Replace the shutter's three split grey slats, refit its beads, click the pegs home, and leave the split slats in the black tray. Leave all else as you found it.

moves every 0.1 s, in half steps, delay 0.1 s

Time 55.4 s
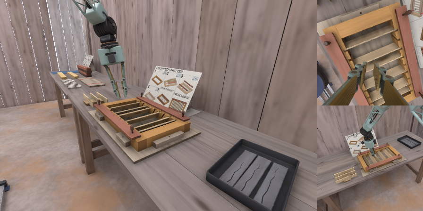C520 R444559467519598494597482518023e381397398

R411502571501482510500
R410502572503480511500
R411500571503480511500
R411500571503482511500
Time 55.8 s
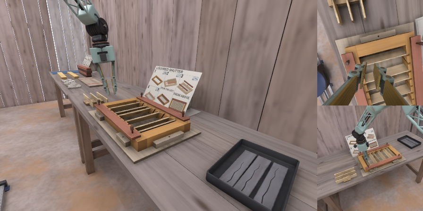C520 R426559482514599496594488531023e372399405

R412502573501482510500
R411502571501482510500
R412502573504482509500
R411500571504482509500
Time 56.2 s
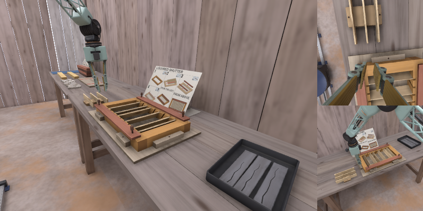C520 R407559498509600498590493543023e363404412

R411500571503482511500
R411502571501482510500
R413504572504482509500
R414514570504482509500
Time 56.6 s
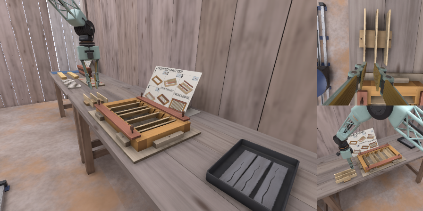C520 R388559512504600499584498555023e355410419

R425538563502486508500
R440558550501492505500
R460558532
R479544516
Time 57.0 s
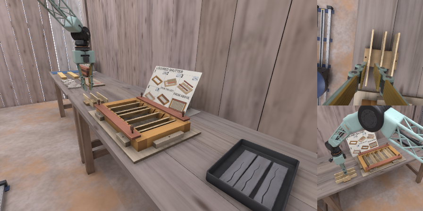C520 R375568523501600498580501561023e349421428

R494522506
R499510502503500502500
hold
hold
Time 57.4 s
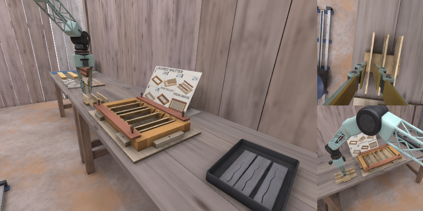C520 R374571524500600499580500561023e349422429

R500512500
R499524497
R499536497
R500538500
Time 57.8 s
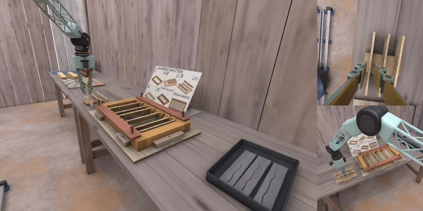C520 R374575524500600499580501561023e350424430

R500534500
R500528500
R498514499503498499500
R500504500
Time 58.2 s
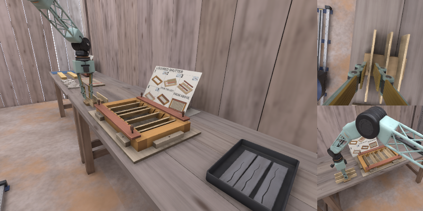C520 R374581524500600500579500561023e350428431

hold
R500500500500500500477
hold
hold
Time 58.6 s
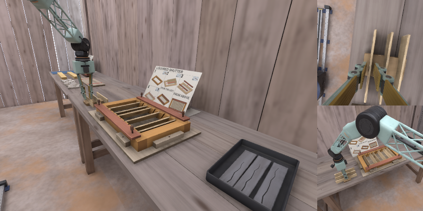C520 R374581524500600500579500561008e350427431

hold
hold
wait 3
R500482500
R501462498
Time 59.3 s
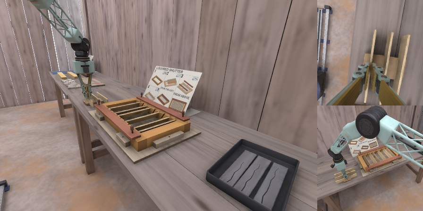C520 R374580524500600500579500561006e350426430

R504440498
R510428494
R524412487497502501500
R538404476498504503500
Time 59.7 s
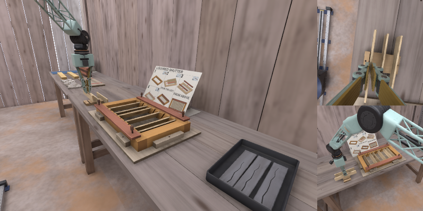C520 R376565522501600501579499561006e350417425

R552420468499512506500
R562444462498522511500
R566474460498530515500
R567490458499534518500
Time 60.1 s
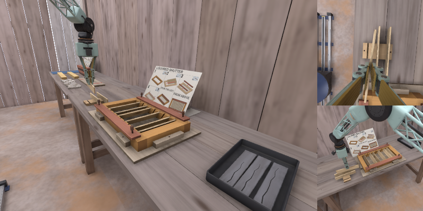C520 R390552514493600502589506546006e359408417

R566500460501536517500
R566502460501536517500
R566500460501536517500
R564500459501536517500
